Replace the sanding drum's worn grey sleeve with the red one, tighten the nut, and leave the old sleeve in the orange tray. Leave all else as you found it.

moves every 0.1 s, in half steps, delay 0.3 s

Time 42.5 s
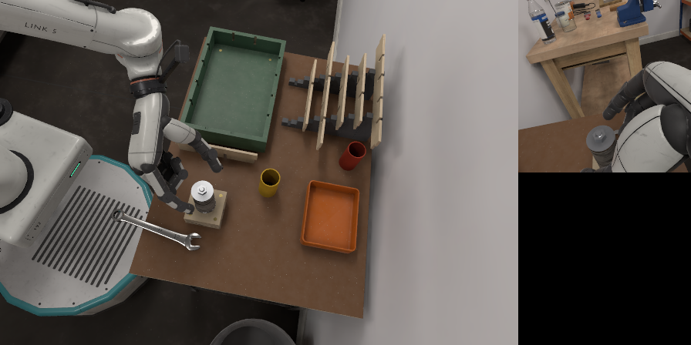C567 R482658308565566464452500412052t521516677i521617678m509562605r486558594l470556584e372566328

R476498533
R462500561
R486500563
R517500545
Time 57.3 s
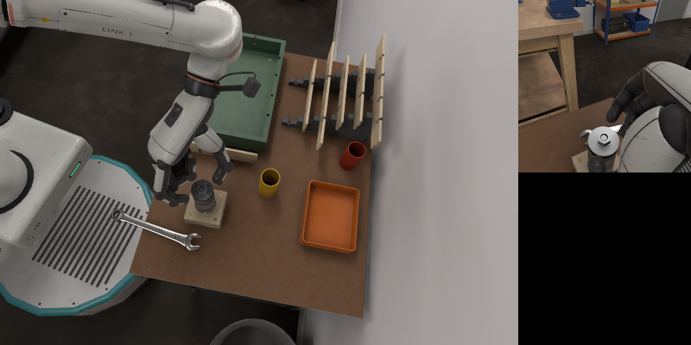C567 R483660305527587458418498443034t522528662i522604662m509562605r486558594l470556584e395574331

hold
Rt502502496i501497495
Rt502505493i502495493
R498498498i501495494
Ri501496498
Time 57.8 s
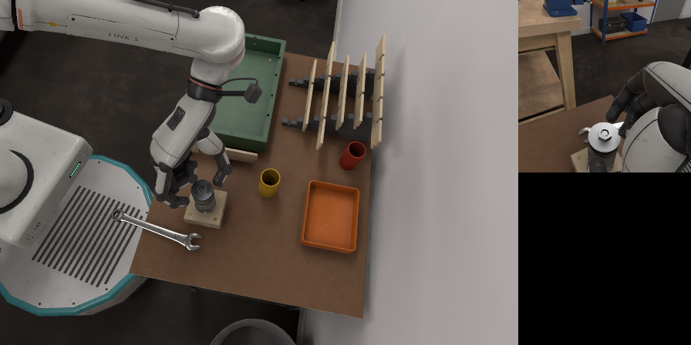C567 R483662305527587458418497443034t522528662i522605663m509562605r486558594l470556584e396574331

Rt500502499i500495500
Ri501495500
Rt500502500i500495500
Rt501503500i501495500
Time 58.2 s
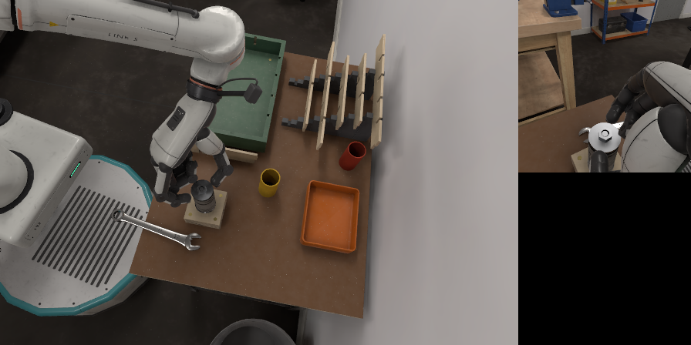C567 R483662305527587458418497443026t524533655i523599656m509562605r486558594l470556584e396574331

Rt501506500i500499500
Rt500502499i500499499r500500499
Ri500499499m500500498r500500498l500500498
Rm500500497r500500497l500500497
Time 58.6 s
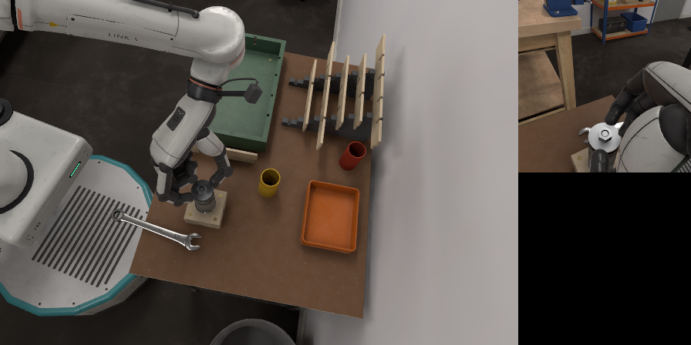C567 R483662305527587458418497443022t524535655i524594657m509562605r486558594l470556584e396574331

Rm500500497r500500497
hold
R498502498
R498506498t500501500m500500499r500500499l501500499
hold
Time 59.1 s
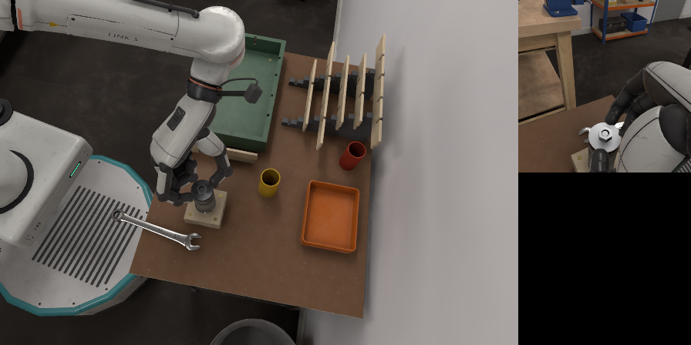C567 R483662305527587458418497443021t523535654i524595657m509562602r486557591l469556582e396574331

hold
hold
Rt500503500i500497499m500500498r500501498l500501499
R498500498m500500496r500501497l500501497
